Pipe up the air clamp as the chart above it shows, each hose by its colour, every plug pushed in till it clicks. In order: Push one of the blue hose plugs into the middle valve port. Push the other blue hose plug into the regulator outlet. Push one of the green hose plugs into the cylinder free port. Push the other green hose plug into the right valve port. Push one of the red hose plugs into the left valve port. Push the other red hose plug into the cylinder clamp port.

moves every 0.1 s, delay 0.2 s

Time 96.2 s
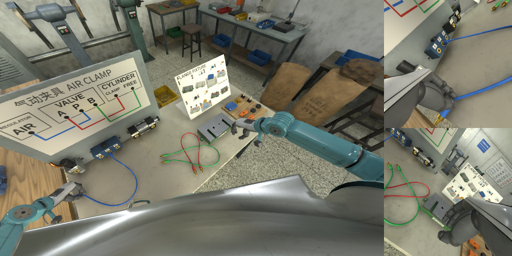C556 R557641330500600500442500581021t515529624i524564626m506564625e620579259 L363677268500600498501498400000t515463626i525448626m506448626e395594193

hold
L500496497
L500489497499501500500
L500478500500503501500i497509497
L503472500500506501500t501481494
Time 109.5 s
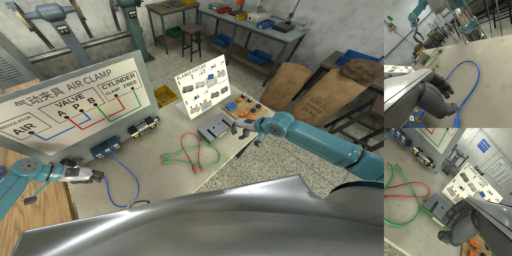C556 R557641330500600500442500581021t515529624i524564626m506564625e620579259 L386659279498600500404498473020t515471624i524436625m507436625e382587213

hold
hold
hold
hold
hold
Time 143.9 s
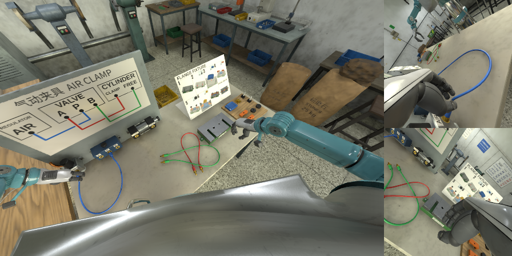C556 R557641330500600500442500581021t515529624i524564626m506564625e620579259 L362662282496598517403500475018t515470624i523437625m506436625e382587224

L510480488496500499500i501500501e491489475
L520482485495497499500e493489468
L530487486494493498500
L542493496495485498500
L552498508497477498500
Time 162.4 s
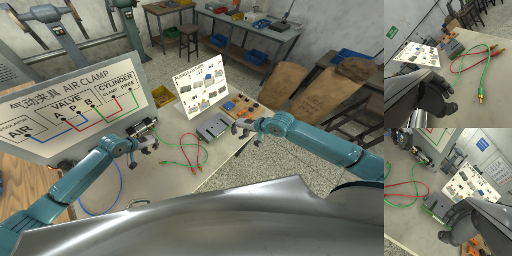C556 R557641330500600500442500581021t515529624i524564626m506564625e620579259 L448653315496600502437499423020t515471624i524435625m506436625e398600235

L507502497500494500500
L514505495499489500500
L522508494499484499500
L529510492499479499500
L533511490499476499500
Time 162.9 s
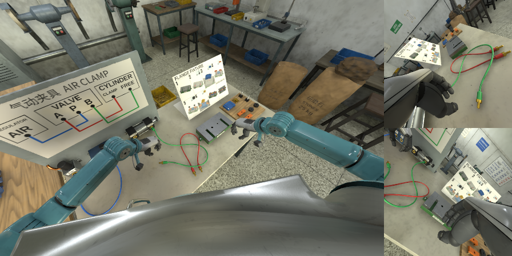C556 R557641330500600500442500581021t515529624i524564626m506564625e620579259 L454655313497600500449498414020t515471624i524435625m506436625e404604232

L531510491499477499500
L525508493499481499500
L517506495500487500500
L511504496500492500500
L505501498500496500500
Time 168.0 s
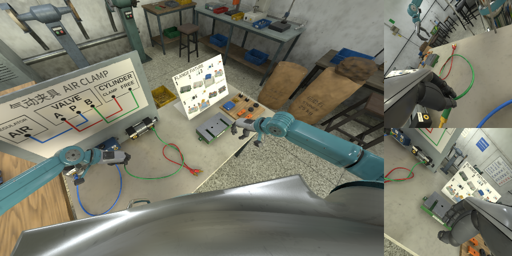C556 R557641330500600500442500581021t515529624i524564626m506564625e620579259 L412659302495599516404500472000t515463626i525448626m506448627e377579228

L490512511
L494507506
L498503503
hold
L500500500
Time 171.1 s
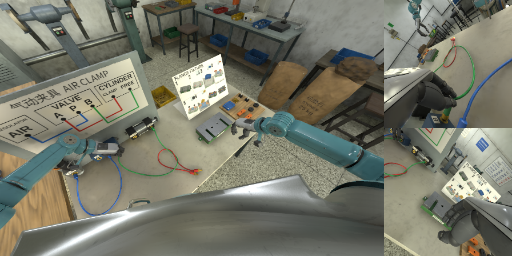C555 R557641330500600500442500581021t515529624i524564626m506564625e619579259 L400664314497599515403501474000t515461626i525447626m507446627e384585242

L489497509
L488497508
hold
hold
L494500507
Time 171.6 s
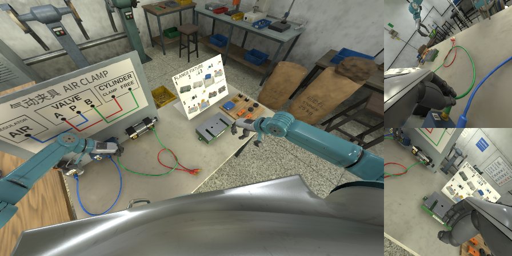C555 R557641330500600500442500581021t515529624i524564626m506564625e620579259 L399664315497599515403501474000t516459625i525446627m507443628e384585243

L495500508
L496501509
L496502510
L496501510
L495500508
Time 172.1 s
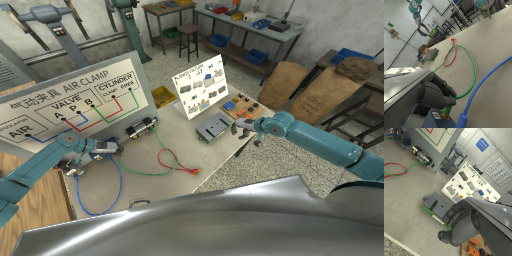C555 R557641330500600500442500581021t515529624i524564626m506564625e620579259 L399664315496599515403500474000t516459625i526446627m507445628e385585244

L493499507
L493499507502499501500
hold
hold
L496499504
L499499501
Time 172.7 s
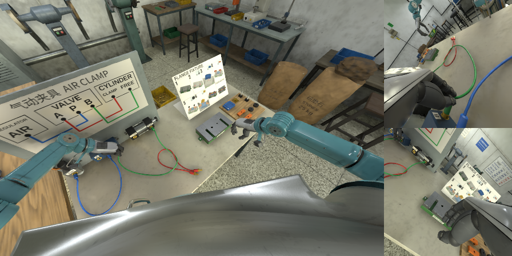C555 R557641330500600500442500581021t515529624i524564626m506564625e620579259 L399664315496599515403500474000t516458625i526445627m507445628e385585243

L501499499
R499500500 L502499498
R495501498500498500500 L502499498t500491496i497506497m500507495
R489502496500494500500 Lt500503498i498497498m500497497
R479503492500489500500 L501499499t500511500i499492499m500491498
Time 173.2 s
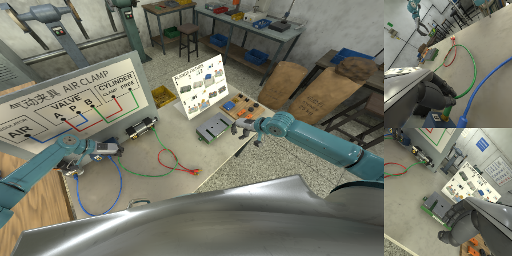C556 R556641330500600500441500581021t515529624i524564626m506564625e620579259 L400664314495599516404500473000t516459625i526445627m506446627e384585240

R469504487500485500500 L502497498t500512500i499490499m500490499
R458506482500479500500 L501492499i499492499
R450507479499475500500 L500488499t500504500i499497500m500497500
R445507478499473500500 L503482495499500499500t500501500
R443507478500472500500 L509479489497500499500i500501500
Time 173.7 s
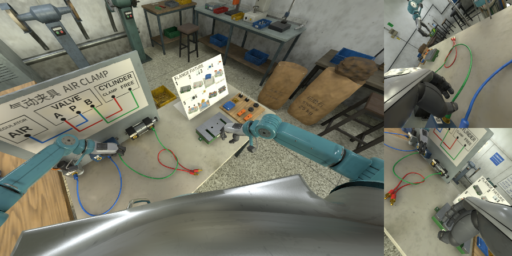C556 R538643322500600500419501559021t515529624i524564626m506564625e613585264 L401661313495599517404500473021t515471624i524435625m507435625e382583238

R443507477500471500500 L514480483495497499500
R444508476500471500500 L517483481494492498500
R444508477500472500500 L514485484494482497500e486483481
R443507477500472499500 L510485488495473497500
R443507477500472499500 L505486493497468498500
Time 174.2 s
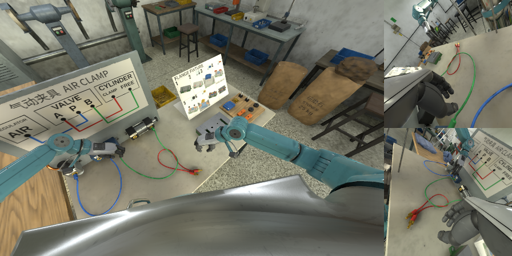C556 R509648310501600500401501510021t515529624i524564626m506564625e594595276 L407651305496600508408499461021t515471624i523436625m507435625e375576230

R444507477500472500500 L502488496498467498500
R445507477500472500500 L502488497498467497500
R447507478500473500500 L502488497498468497500
R453506481500477500500 L502488497499469497500
R462504484500482500500 L501489498499472497500
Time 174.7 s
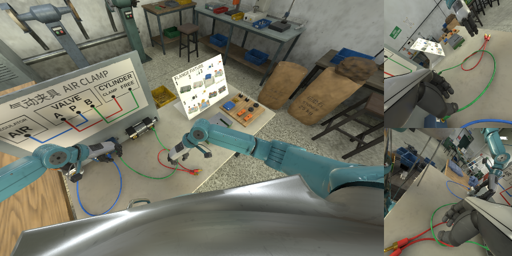C556 R479652298502600501408503460021t515529624i524564626m506564625e566599286 L409644302497600501445499417021t515471624i523436625m507435625e371569222

R475503489500488500500 L501492499500479498500
R485502494500492500500 L500495500500486499500
R494501497 L500498500500493499500
hold
R500500500
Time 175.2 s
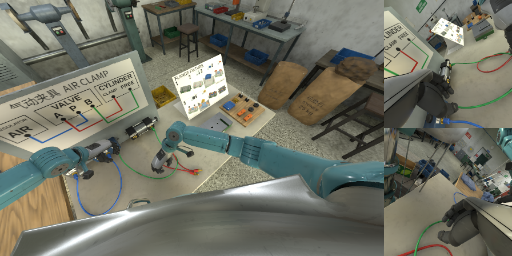C556 R467653293502600502419503441021t515529624i524564626m506564625e551597288 L410641302500600500475500403021t515471624i523436625m507435625e371569217

hold
L500500500 B500499501
B502492508
B505480521
B508467536
B511456548
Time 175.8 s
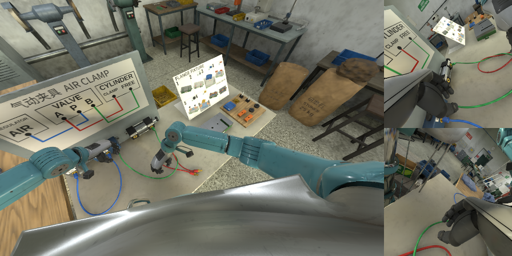C555 R467653293503600502419503442021t515529624i524564626m506564625e552598288 L410641302501600500475500403021t515471624i523436625m507435625e372569218

B513447557
B515442563
B515442564
B515445561
B513451554
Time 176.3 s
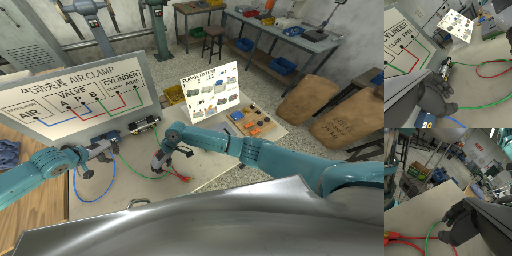C556 R467653293502600502419503442021t515529624i524564626m506564625e550598288 L409641302500600500475500403021t515471624i523436625m507435625e371569218

B510461543
B506473530
B503486516
hold
hold
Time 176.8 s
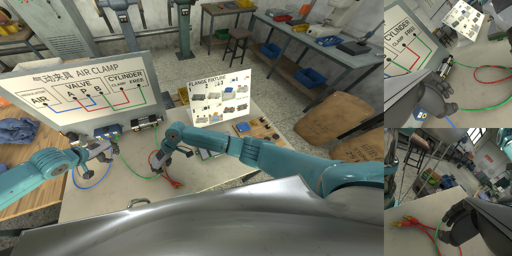C556 R467653293502600502419503442021t515529624i524564626m506564625e550598288 L409640302500600500475500403021t515471624i523436625m507435625e370569217

hold
hold
hold
hold
hold
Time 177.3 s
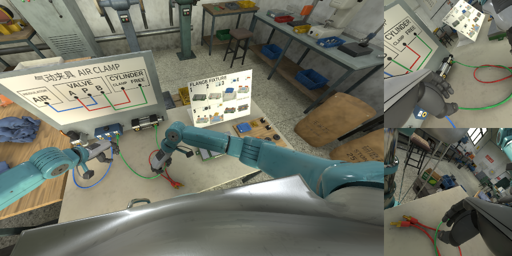C556 R467653293502600502419503442021t515529624i524564626m506564625e551598288 L410641302500600500475500403021t515471624i523436625m507435625e371569217

R499507500
R498514501
R497517501500499500500
R497515500
R498509500
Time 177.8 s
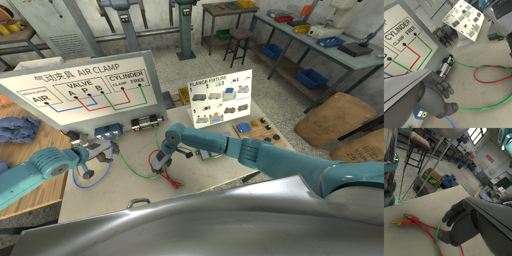C556 R466658293502600502419503441021t515529624i524564626m506564625e549598287 L410641302500600500475500403021t515471624i523436625m507435625e371569217

hold
hold
hold
hold
R500506500500499500500i500499500
R500513500t500504499i500497499m500498499
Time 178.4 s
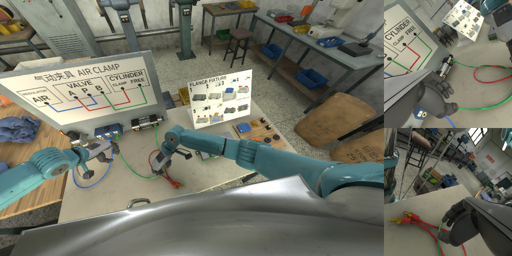C556 R466660293502600502419503441021t515529624i524564626m506564625e548598286 L410641302500600500475500403021t515471624i523436625m507435625e371569217

R500523499500498500500t500502500i500497500m500498500
R501529499500497500500t500502500i500499500m500499500
R501528499t500506498i500497499m500498499
R501523499t500499500i500499500m501500500
R501517497500499500500t500503500i500498500m500498500
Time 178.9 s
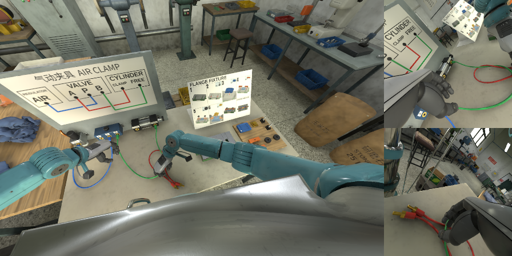C556 R466672293502600501421503438014t516532624i524561625m506562625e543599283 L410641302500600500475500403021t515471624i523436625m507435625e371569217

R503513496t500506498i499496499m500497499e498500500
R504507493500498500500t500499501i500501501m500500501e504499503
R507503490501496500500i500502501m500501501e509501502
R508500488500495501500e511502500
R510501488500494500500
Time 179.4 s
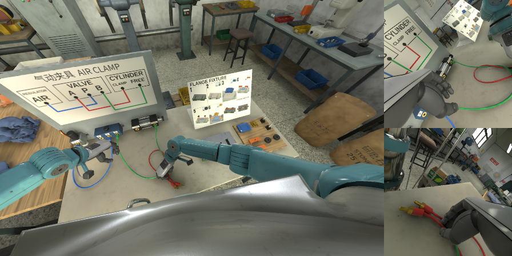C556 R468677290502600502424503435012t515534624i523560626m506561625e543600283 L410641302500600500475500403021t515471624i523436625m507435625e371569217

R510501489500492500500
R511501490500491500500t500503500i500496500m500497500
R510501491499491500500t500506500i501494500m500495500
R508502493500493500500i501494500m500495500
R505502496500496499500t500505500i500494500m500495500
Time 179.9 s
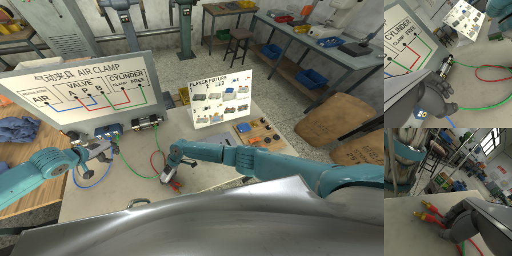C556 R473677284501600502433502425009t515535625i524557626m506559625e547601283 L410641302500600500475500403021t515471624i523436625m507435625e371569217

Rt500505500i500494500m500495500
Rt500506500i500494499m500495500
R501502501500500500500t499507499i500494498m500494499
Rt499503498i499498499m500494499
R501502501t499506498i499497499m500498499
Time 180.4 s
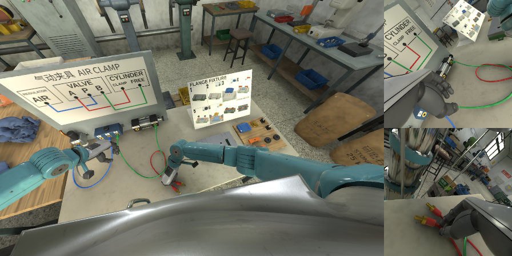C556 R474677283502600502436502423000t516537626i525551626m506553626e547601283 L410641302500600500475500403021t515471624i523436625m507435625e371569218

Rt500512497i498495499m500497498
Rt501517495i497492497m499495497
Rt501519493i497491496m499493496
hold
hold
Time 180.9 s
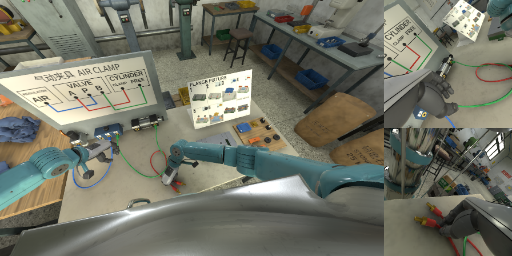C556 R474677283502600502436503423000t515538626i524549625m506552626e547601283 L410641302500600500475500403021t515471624i523436625m507435625e371569218

Rt501519494
hold
R501501500
R505499499
R511496497500499500500
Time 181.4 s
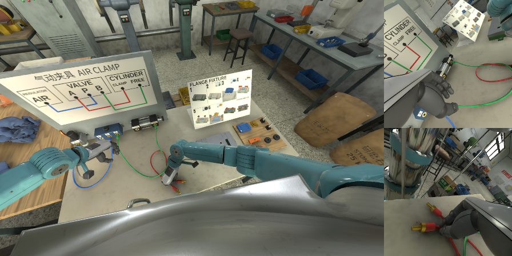C556 R474677283502600502436503423000t515538626i524548625m506551626e547601283 L410641302500600500475500403021t515471624i523436625m507435625e371569218

R516492496
R520491495500499500500
R525493496500498500500t502518494
R529496498500497500500
R532497499499497500500
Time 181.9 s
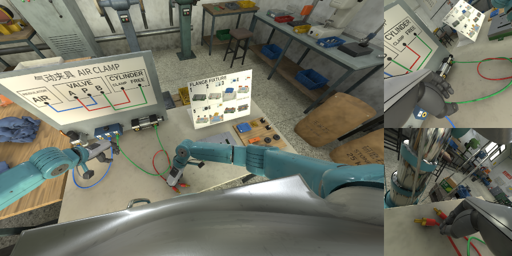C556 R483674281502600503438503422000t514540625i522543623m506551625e559601284 L410641302500600500475500403021t515471624i523436625m507435625e371569217

R532498499499498500500
R532498499500498500500
R532498499500497500500
R533498500
R533498501499498499500
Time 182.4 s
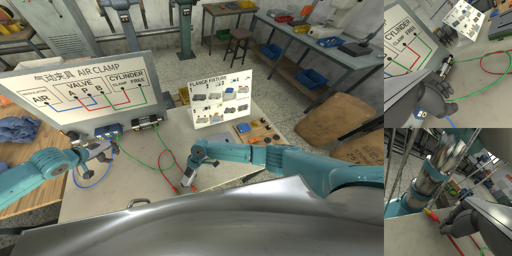C556 R500673281501600503442503419000t514540625i523544623m506551625e574600283 L410641302500600500475500403021t515471624i523436625m507435625e371569217

R532498503500498499500
R532499504500498500500
R532499506500498500500
R532499507
R532499509
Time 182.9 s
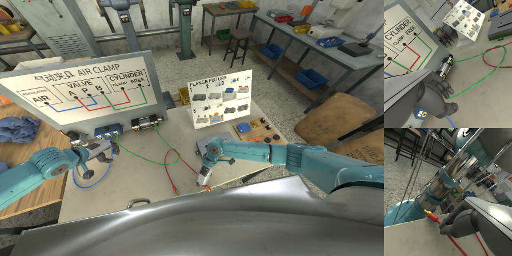C556 R517672283501600503445503417000t514540625i523544623m506551625e588595282 L410641302500600500475500403021t515471624i523436625m507435625e371569217

R532499509499499500500
R531499509
R531500510500499499500
R531500510500499499500
R532499510
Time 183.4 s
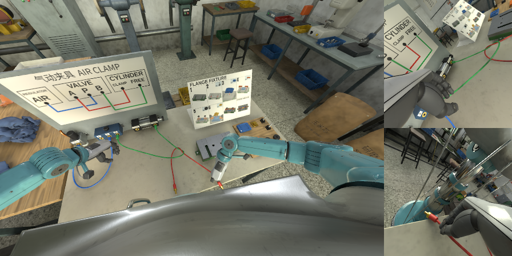C556 R533671288501600502446502416000t514540625i523544623m506551625e598590280 L410641302500600500475500403021t515471624i523436625m507435625e371569217

R532499509500499500500
R532499509
R531499510e513487499
R531499510500499500500
R532499510
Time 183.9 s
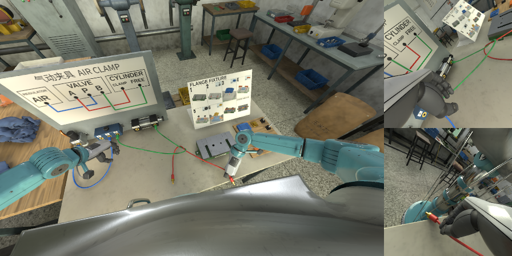C556 R550671293501600502447503415000t514540625i523544623m506551625e606584279 L410641302500600500475500403021t515471624i523436625m507435625e371569218

R532499510
R531499510500499499500
R531499510
R531499510
R532500510500499500500
